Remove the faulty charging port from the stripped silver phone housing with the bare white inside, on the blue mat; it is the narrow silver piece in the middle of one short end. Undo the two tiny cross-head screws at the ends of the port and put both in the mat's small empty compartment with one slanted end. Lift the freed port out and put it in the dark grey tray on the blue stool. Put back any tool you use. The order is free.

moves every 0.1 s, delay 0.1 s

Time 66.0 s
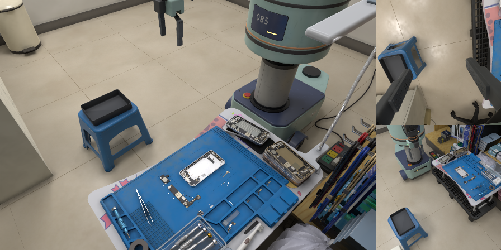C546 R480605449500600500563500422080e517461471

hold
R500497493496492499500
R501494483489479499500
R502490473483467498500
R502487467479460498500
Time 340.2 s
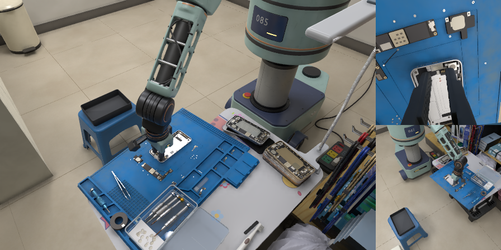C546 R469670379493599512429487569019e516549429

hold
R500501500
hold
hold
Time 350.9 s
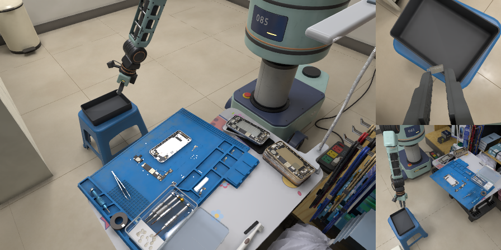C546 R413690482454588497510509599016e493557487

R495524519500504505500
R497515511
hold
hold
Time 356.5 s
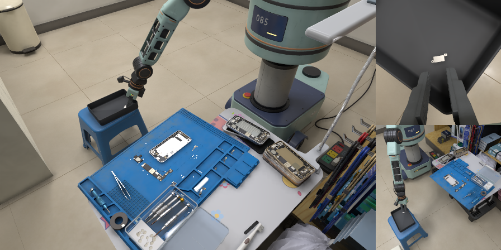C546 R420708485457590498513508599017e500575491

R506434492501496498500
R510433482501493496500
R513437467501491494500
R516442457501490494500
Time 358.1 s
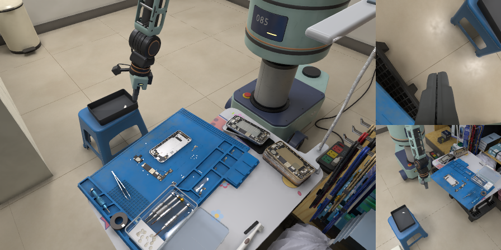C546 R447658424473596489468502595000e499516451

R537496434500489500500
R538497434500489501500
R538498435500490501500
R538498435501490501500
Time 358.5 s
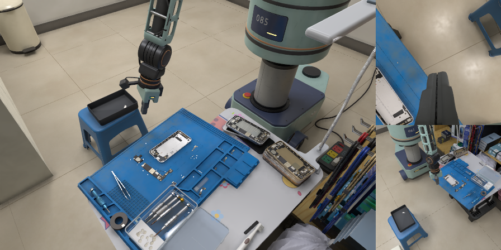C546 R457657406473595486459502591000e508515438

R538498436501490501500
R539499435500489501500e535504460
R538499434500490501500e536506462
R537501434500490501500e535510465
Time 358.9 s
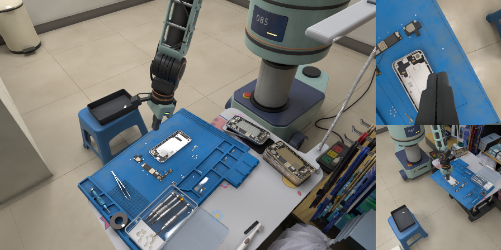C546 R468657387474595484450501586000e518516425

R535503434500491502500e534517466
R534508434499492502500
R534513435499492502500
R534517437499493503500
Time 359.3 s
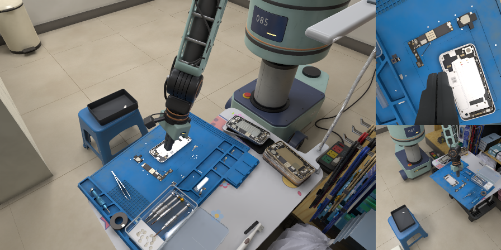C546 R480660364474595481441500581000e528522416

R532522447499494502500
R529524458
R523523471
R518520481
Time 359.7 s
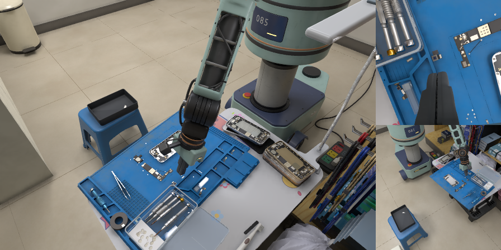C546 R487666352473594480438499578000e536533410

R511513490
R506507495
hold
hold
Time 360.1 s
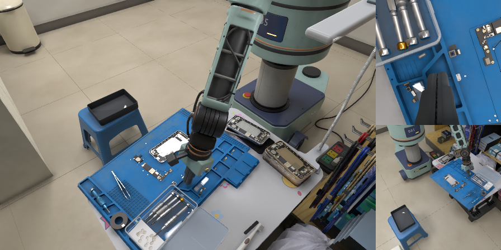C546 R490669349473594479438499578000e538537409

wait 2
R500503500
R500506500
R500508500
R500507500
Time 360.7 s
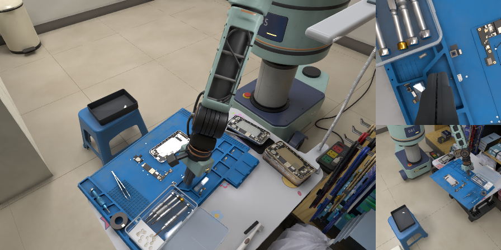C546 R490671349473594479438499578000e538539409

R501503499
R502501497
R504500494
R506500491
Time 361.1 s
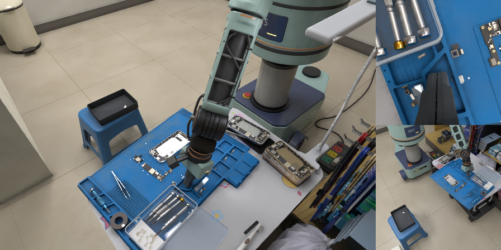C546 R491672349473594479438500578000e538540409

R508500487
R511500482
R514500478
R516500477
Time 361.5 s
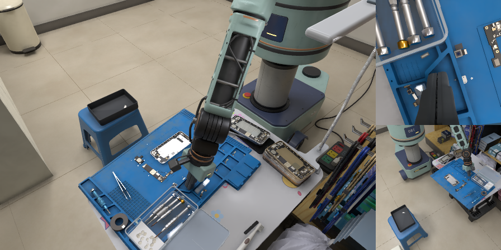C546 R492672346473594480438499578000e540542408

R518500476
R519500476
R520500476
R521500475
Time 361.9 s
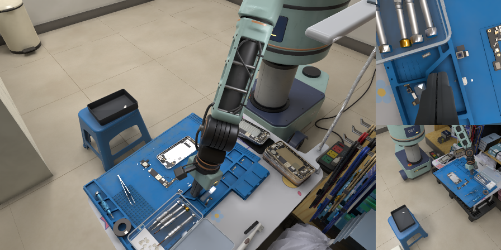C546 R496672340473594480438499578000e544545407

R521500475
R520500476
R519500477
R518501479
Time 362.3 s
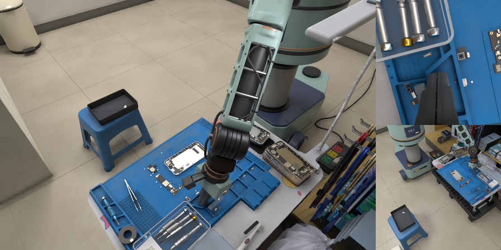C546 R502672332473594480438499578000e548549406

R515501482
R514501485
R512501488
R509501491
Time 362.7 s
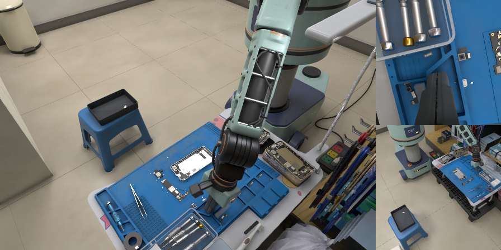C546 R505672328473594480438499578000e550553405

hold
hold
hold
hold
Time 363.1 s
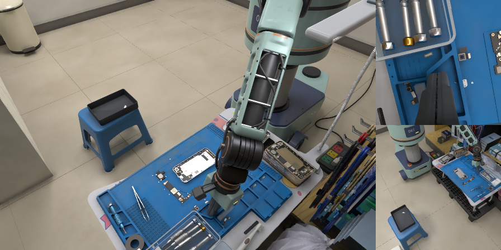C546 R506672327473594480438499578000e551554405

hold
hold
R501500500
R500498502
R500491503
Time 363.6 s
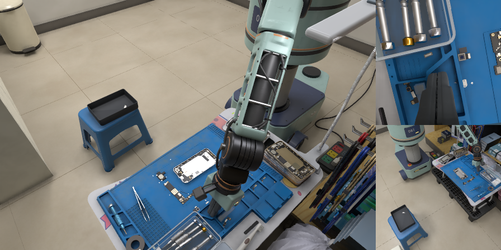C546 R506672327473594480438499578000e551554405

R501481504500499500540
R503467508
R504457516500500500540
R505451530502500498540
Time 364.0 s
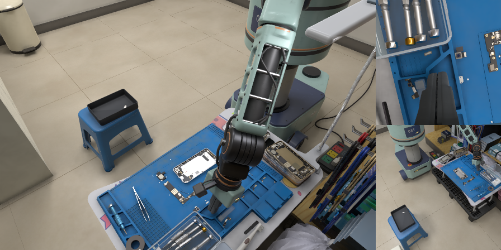C546 R507666328473594479437499578000e550541403

R504451544504500495540e492418502
R502454557505500493540e485420510
R500458566506500492534e477426518
R497462571507501492500e473433524
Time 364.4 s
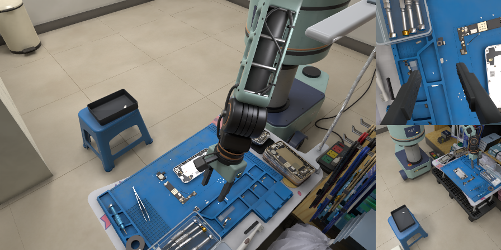C546 R508652341477596482437500578071e547517404

R495466572507500492500e468441530
R493470568506500493500e468451531
R491475561506500494500
R491482550505500495500
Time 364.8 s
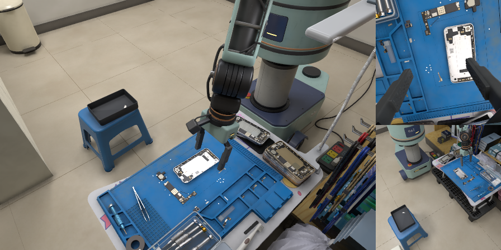C546 R506641364485598489437500578079e538500413

R491487539504500496500
R493493525
R496496514
hold
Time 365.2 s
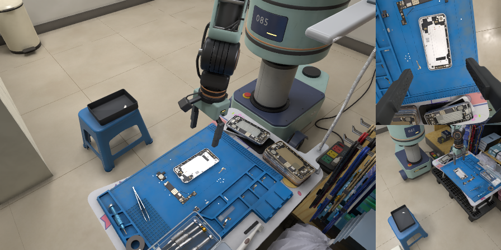C546 R503638373488599492437499578079e533495419

hold
hold
hold
hold
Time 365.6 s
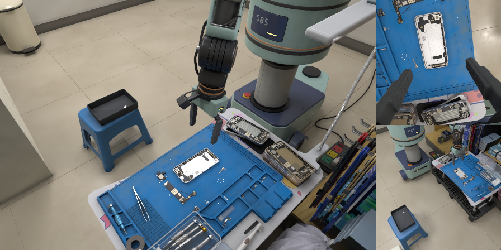C546 R503638374488599492437499578079e533495419

hold
hold
hold
hold
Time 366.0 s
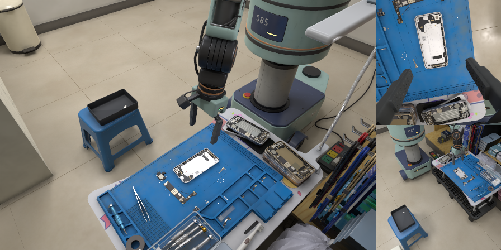C546 R503638374488599492437499578079e533495419

hold
